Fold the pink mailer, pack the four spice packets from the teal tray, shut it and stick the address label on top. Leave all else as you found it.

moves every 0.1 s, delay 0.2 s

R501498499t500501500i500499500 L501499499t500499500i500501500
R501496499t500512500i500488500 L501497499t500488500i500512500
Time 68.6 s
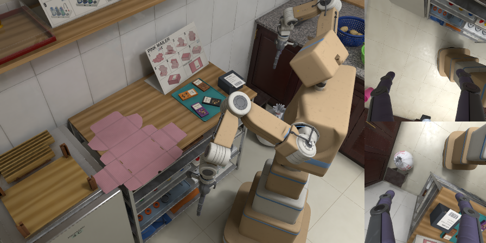C548 R643819662500600500461500408126t500426646i500574647e680716635 L526816430500600500539500592126t500575646i500426647e552726472

R501492498 L501493498i500512500
R501492498t500510499i500490499 L501493498t500490500i500511500
Rt500507499i500490499 Lt500493500i500511500
Rt500506500i500489500 Lt500494500i500511500
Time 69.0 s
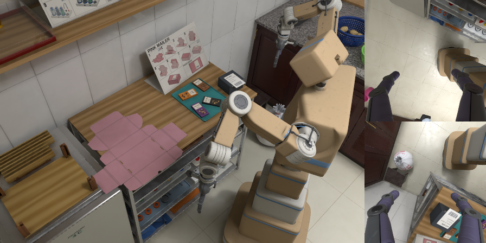C548 R643818662500600500461500408107t500438646i500561647e680714634 L527814429500600500539500592107t500562646i500438647e553725472

Rt500506500i500488500 L500499499t500495500i500511500
Rt500506500i500488500 Lt500494500i500511500
Rt500507500i500488500 Lt500493500i500511500
R501498498t500508500i500488500 Lt500492500i500511500
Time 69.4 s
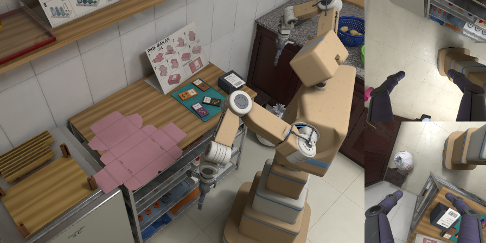C548 R643818662500600500461500408085t500446646i500548647e680714634 L526814430500600500539500592087t500555646i500452647e553725472

R501497497t500508500i500488500 L502498497t500492500i500512500
Rt500508500i500488500 Lt500492500i500505500
R501497498t500508500i500488500 L501499498t500492500i500505500
Rt500509500i500489500 Lt500492500
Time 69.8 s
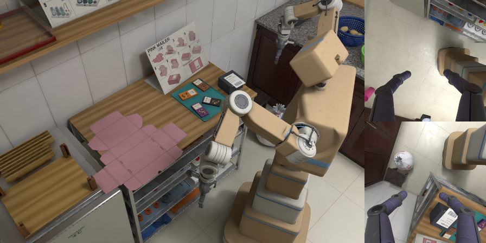C548 R643817661500600500461500408058t500457646i500532647e681714634 L527813429500600500539500592063t500544647i500464647e553725472

R501498499t500512500i500495500 Lt500500499i500503499
Rt500512500i500496500 Lt500493499i500514497
Rt500512500 Lt500497499i500504499
Rt500503499i500491498 Lt500489499i500512498
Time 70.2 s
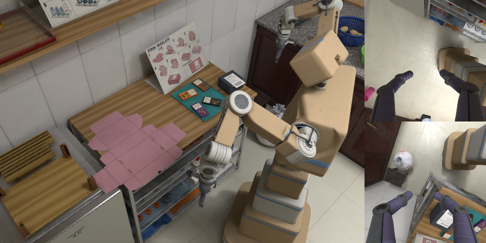C548 R643817662500600500461500408037t500471646i500524647e681714634 L527813429500600500539500592048t500537646i500472645e553725472

Rt500504500i500499500 Lt500498500i500494501
Rt500506499i500492498 B502504498
Rt500502501i500504501 Lt500502501 B505511493
B510520488
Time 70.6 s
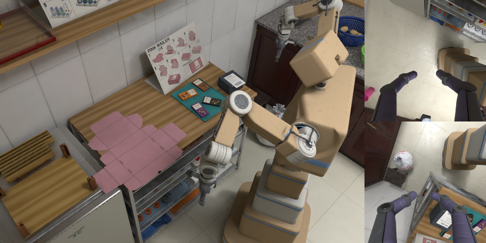C548 R643817661500600500461500408024t500478645i500518646e680714634 L526813429500600500539500592047t500533646i500470646e552725472

Ri500505501 B514528483
B518536478
B521544474
B524550470
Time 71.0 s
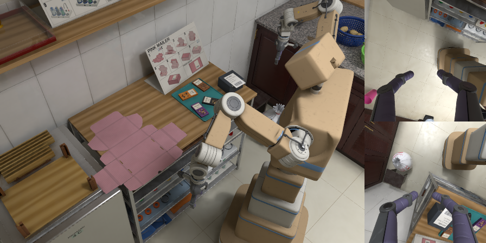C548 R640817651500600500456500410030t500476647i500523647e677714624 L510814426500600500544500590049t500533646i500468646e541725468

B528555467
B530558465
B531561463
B532563461
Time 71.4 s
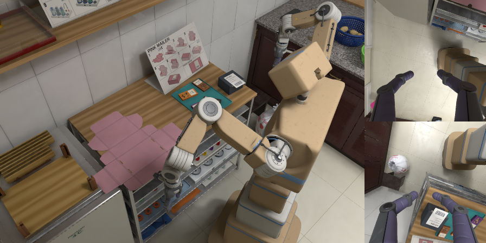C548 R635817637500600500448500414030t500476647i500523647e668714604 L486813423500600500552500586049t500533646i500468646e518725462

B533565460
B532563462
B531561463
B530559464
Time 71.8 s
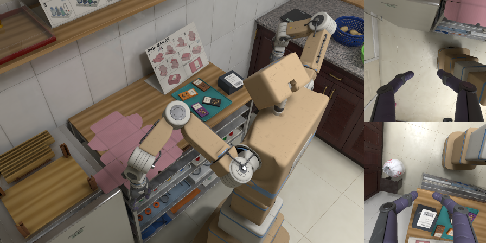C548 R625817618500600500439500421030t500476647i500523647e655714583 L454814423500600500561500579049t500533646i500468646e491725459

B528554467
B525548471
B522543474
B517535479
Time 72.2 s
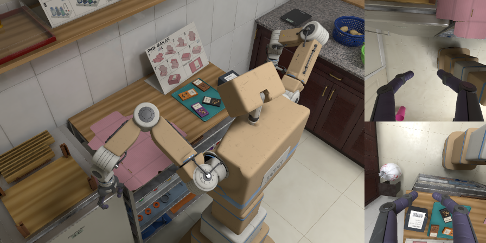C548 R616817603500600500431500427030t500476647i500523647e642714565 L426814426500600500569500573049t500533646i500468646e466725458

B513528483
B509519488
B505511493
hold
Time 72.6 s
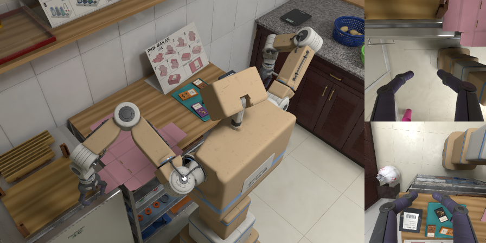C548 R611817596500600500428500431030t500476647i500523647e635714556 L412814428500600500572500569049t500533646i500468646e453725458

hold
hold
hold
hold
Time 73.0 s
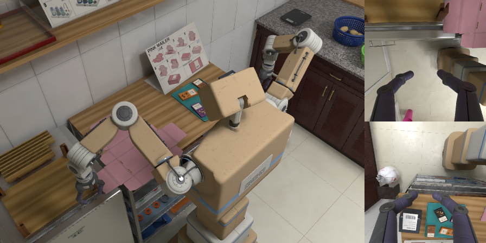C548 R611817596500600500427500431030t500476647i500523647e634714555 L412813429500600500573500569049t500533646i500468646e452725458

hold
hold
hold
hold
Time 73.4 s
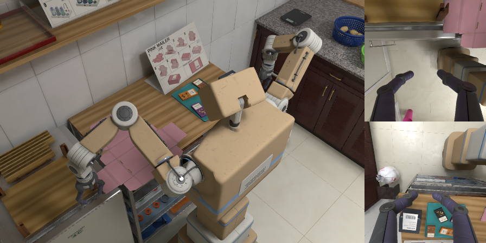C548 R611817596500600500427500431030t500476647i500523647e634714555 L411813429500600500573500569049t500533646i500468646e452725458

R500503499e503510502 L500504499e498514504
R500512499e508523503 L500513499e496531508
R500520498e510533504 L500521499e495542509
R500524498e509535505 L500525499e494544507
R500523498e507534505 L501525498e495540505
